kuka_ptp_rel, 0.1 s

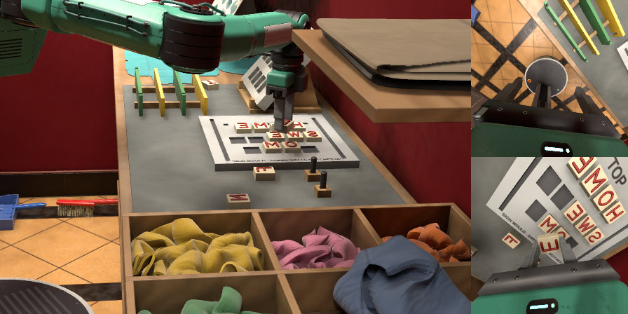R joints 77 75 -83 100 -95 84 -92, 535 -495 98, 0 -1 -100, 88 47 0, 41. L joints 103 33 -79 132 110 -95 111, 359 83 284, 0 0 -100, 17 -99 0, 110. Torso joints 612. Base. Camera -531 -1686 636, 58 73 -37, 80 -60 4

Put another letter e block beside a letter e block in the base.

R: PTP_REL {A1 -0.17, A2 -1.35, A3 0.11, A4 1.31, A5 -0.05, A6 0.30, A7 -4.62}
R: GRIP(31.2)
